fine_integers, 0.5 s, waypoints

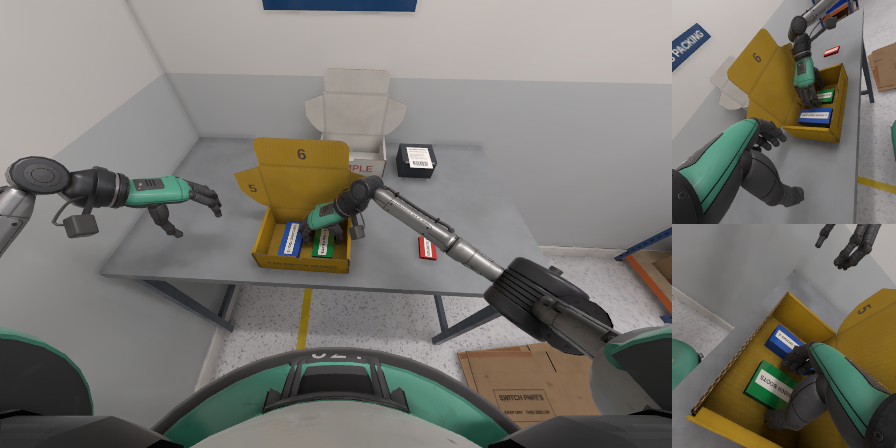R 431 37 882, -1 0 -100, 7 100 0, 70, tips 15 4 124, 21 89 125, 4 89 126, -12 90 122, -28 91 108. L 389 306 1025, 7 -5 -100, -62 78 -8, 73, tips 15 -3 124, 21 -90 125, 4 -91 125, -13 -91 122, -27 -89 109. Base. Head 0 52. Camera 86 0 1417, 60 0 -80, 0 -100 0
43121,3725,88164,-1154,-31330,11,6973,1512,414,12430,2124,8891,12545,376,8883,12581,-1221,8974,12201,-2759,9117,10846,38878,30608,102494,-10243,29208,-1124,7254,1495,-285,12438,2140,-9005,12504,403,-9072,12534,-1264,-9089,12154,-2706,-8950,10901,0,0,0,-6,8989

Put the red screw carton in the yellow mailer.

41738,1345,97602,-2465,-31227,-14,7142,1403,343,12427,2120,8913,12543,376,9084,12481,-1217,8997,12200,-2751,9290,10760,38903,30571,102496,-10243,29206,-1123,7249,1502,-376,12433,2136,-9023,12503,409,-9017,12523,-1261,-9107,12153,-2802,-9301,10748,-5,2,-2,-24,8988
